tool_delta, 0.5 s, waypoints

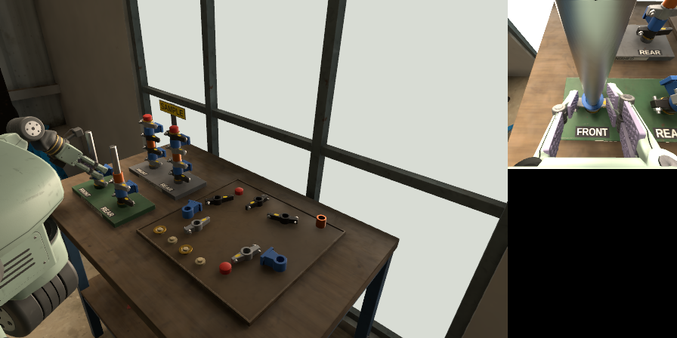R -523 533 977, 42 76 48, 75 0 -66, 47. Base. Camera 1443, 1 47 88, 100 -2 0

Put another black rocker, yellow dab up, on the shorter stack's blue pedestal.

R477563424499500501499 B500500500
